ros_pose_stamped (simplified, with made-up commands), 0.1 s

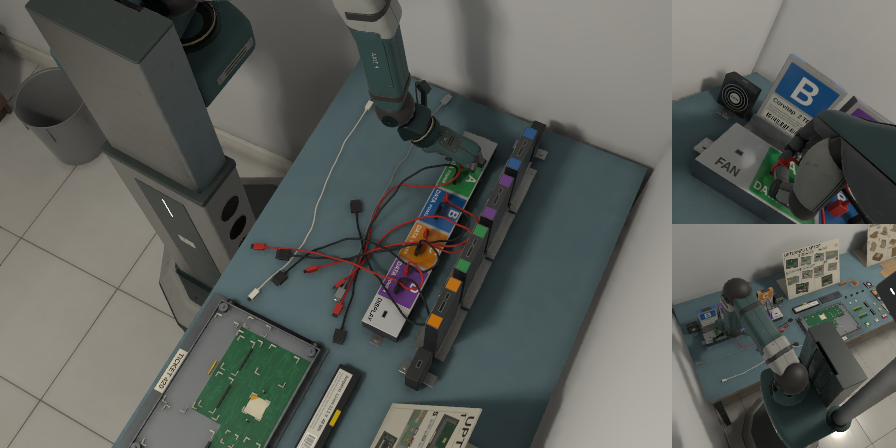R 214 -525 47, 19 -11 -98, 3 -99 11, 0, tips 17 36 107, 19 53 110, 6 45 63. Base. Camera -569 -817 1431, 34 29 -89, 53 -85 -7
pose: {position: {x: 0.2142, y: -0.5255, z: 0.0466}, orientation: {x: 0.994, y: 0.020, z: 0.094, w: 0.055}}
gripper: {position: 0.0000}
thumb: {thumb_x: 0.0166, thumb_y: 0.0357, thumb_z: 0.1070}
index: {index_x: 0.0189, index_y: 0.0532, index_z: 0.1103}
middle: {middle_x: 0.0063, middle_y: 0.0454, middle_z: 0.0626}
base: {forward: 0.0000, left: 0.0000, turn_left: 0.000}

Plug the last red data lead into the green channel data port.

pose: {position: {x: 0.2143, y: -0.5255, z: 0.0445}, orientation: {x: 0.994, y: 0.020, z: 0.095, w: 0.055}}
gripper: {position: 0.0006}
thumb: {thumb_x: 0.0208, thumb_y: 0.0587, thumb_z: 0.0912}
index: {index_x: 0.0240, index_y: 0.0312, index_z: 0.0912}
middle: {middle_x: 0.0063, middle_y: 0.0452, middle_z: 0.0626}
base: {forward: -0.0001, left: 0.0000, turn_left: 0.000}
